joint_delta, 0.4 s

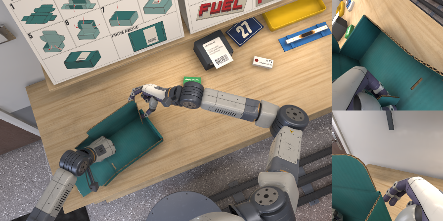R joints 39 46 -54 105 66 -36 51, 541 -70 150, -11 73 -67, 99 15 0, 52, tips 14 12 124, 23 79 125, 7 79 125, -10 40 66, -22 39 60. L joints 48 44 -73 101 70 -53 -43, 480 116 18, 18 12 -98, -2 99 12, 0, tips 15 -38 124, 17 -51 125, 5 -49 123, -12 -46 120, -20 -46 107. Torso joints 794. Base. Camera 220 -25 1332, 22 -11 -97, -48 -87 -1

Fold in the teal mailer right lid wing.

R512484493486511489489468t500517500i500480500m500481500r500500500l501500500 L496487493465517495483500t504473488i503515493m500503499r500500500l493499501 T499 B500500500
